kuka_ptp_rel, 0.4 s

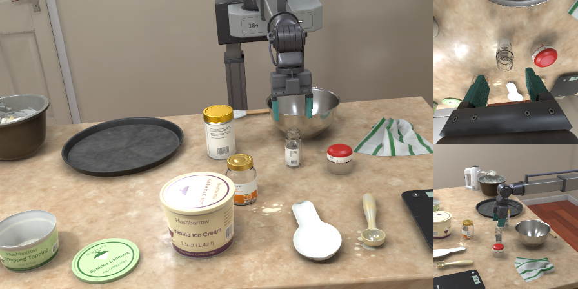R joints -1 215 223 0 -80 0, 920 9 147, 18 0 -98, -1 100 0, 70. Torso joints 767. Camera 2207 -130 715, -90 -4 -44, 0 100 -9

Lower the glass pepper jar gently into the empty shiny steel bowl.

SET_torso({t1 -37.5})
